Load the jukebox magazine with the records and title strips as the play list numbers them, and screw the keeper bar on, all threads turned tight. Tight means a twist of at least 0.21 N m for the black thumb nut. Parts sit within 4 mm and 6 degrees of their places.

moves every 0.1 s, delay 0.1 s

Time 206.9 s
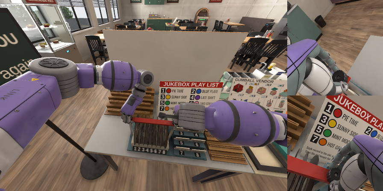C542 R537607320500600501533499594022t508529623i523564625m504569625r487562621e602554274 L480607327500600500560500580021t523472624i521432626m503439625r488441622e438538311 E506542

Rt499500500i500499500m500499500 Lt501500500i499500500m500501500
Rt500499500i500501500m500501500r500501500 Lt500501500i499499500m500499500r500499500
Rt500499500i500502500m500502500r500502500 Lt499501500i499499500m500498500r500498500
R502500500t500499500i500502500m500502500r500503500 Lt499501500i499498500m500498500r500497500
Rt500498500i500502500m500503500r500504500 Lt499502500i499498500m500497500r500496500
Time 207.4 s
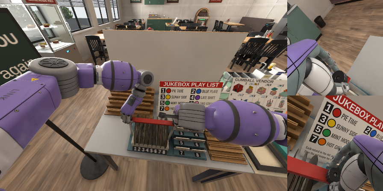C542 R538607320500600500534499594027t507526624i524567625m504571626r487563621e602554274 L480607327500600500561500580026t524474624i519430626m503437625r488439622e438538311 E506542

Rt503490500i499508500m500508500r500511500 Lt496508500i501493500m501489500r500488500
Rt506491500i498511499m500506499r500511500 Lt494509500i502493500m501487500r500487500
Ri497507500m500502500r500508500 Lt494506500i502496500r500489500
Rt504499501i498502500m500499500 Lt495502500i501500500m500497500
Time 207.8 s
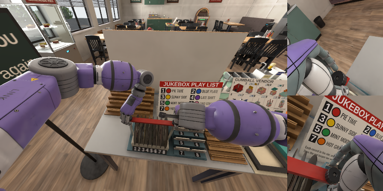C542 R538607320500600500535500594044t511518624i523576625m504578625r487575621e602554274 L480607327500600500561500579043t519482624i520423626m504425625r488426622e438538311 E506542

hold
Rt502500500r500501500 Lt498500500
R500495500t501500500 L500495499
R500487500 L500486499
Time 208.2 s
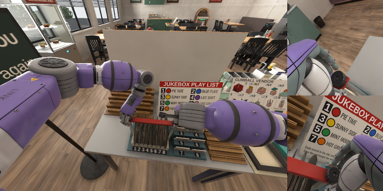C542 R538607320500600500535500594044t514517624i521576625m504577625r487577621e602554274 L480607327500600500561500579044t516483624i521423626m504423625r488423622e438537311 E506542

R502477499e504486501 L498476499500499500500e495484500
R506469496500498500500e508481498 L493469498e492473499
R513468492499493500500e518479485 L485469495500493500500e483471496
R521475486499485500500e529481466 L476476491500484500500e470481492
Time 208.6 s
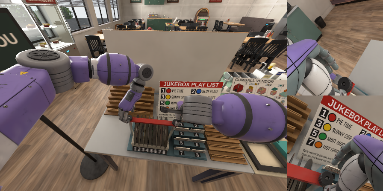C542 R540596319500600501532499595044t515517624i521576625m504576625r487577621e606547271 L478596326500600500559500580044t515483624i521423626m504423625r488423622e433528310 E506542

R528481482500479500500e536480449 L469481488499479500500e460489487
R532485479500477500500 L464484486499478500500e456493484
R528486481500480501500 L468486488499480500500e461493483
R522489485500485501500 L475490491500485500500
